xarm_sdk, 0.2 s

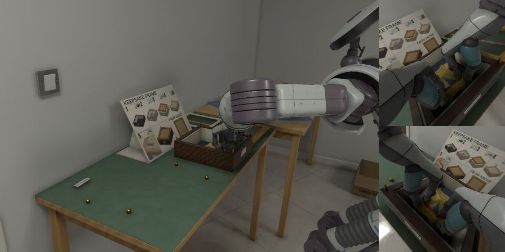R 563 153 53, -15 12 -98, 88 47 -7, 0, tips 22 46 153, 31 66 156, 6 63 152. L 549 245 55, -8 -16 -98, -99 13 6, 0, tips 23 -45 153, 30 -66 156, 6 -64 154. Base. Camera -117 1373 637, 58 -74 -34, -78 -62 3
right.set_servo_cartesian([563.4, 153.4, 53.5, -175.6, -10.0, 117.0])
right.set_gripper_position(0)
right.move_thumb(22.1, 46.2, 152.9)
right.move_index(30.8, 65.8, 155.7)
right.move_middle(5.9, 62.8, 151.5)
left.set_servo_cartesian([549.5, 245.3, 54.6, 176.8, -9.5, -97.2])
left.set_gripper_position(0)
left.move_thumb(23.0, -45.4, 153.4)
left.move_index(29.8, -66.5, 155.7)
left.move_middle(5.7, -63.7, 153.8)
base.move(0.0, 0.0, 0.0)

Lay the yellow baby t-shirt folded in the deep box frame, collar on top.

right.set_servo_cartesian([563.7, 153.0, 53.4, -175.6, -10.0, 117.1])
right.set_gripper_position(175)
right.move_thumb(21.1, 33.5, 153.3)
right.move_index(29.7, 83.0, 154.5)
right.move_middle(5.8, 82.3, 154.7)
left.set_servo_cartesian([549.5, 245.6, 54.5, 176.8, -9.4, -97.2])
left.set_gripper_position(179)
left.move_thumb(20.9, -33.7, 152.9)
left.move_index(29.9, -83.0, 154.0)
left.move_middle(6.2, -83.0, 154.3)
base.move(-0.1, 0.2, 0.0)
